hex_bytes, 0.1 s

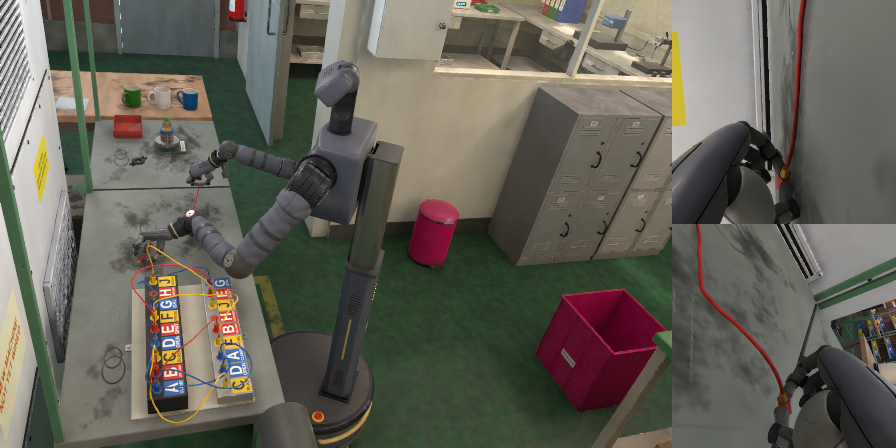R -388 1196 1951, -10 94 33, -96 0 -28, 2, tips 18 34 107, 19 57 108, 7 45 63, -10 43 56, -22 41 51. L -488 1236 1492, -30 64 -70, 95 14 -28, 1, tips 18 -34 107, 18 -58 108, 6 -44 68, -9 -40 60, -21 -40 55. Base. Camera 1237, 8 55 83, 99 -14 0

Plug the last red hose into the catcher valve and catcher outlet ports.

80F8247897E384080BFFF8008008008008008008008008008008008008008008007C07F37C780E81D800FFF8008008008008008008008007F3800800800800800800800800800
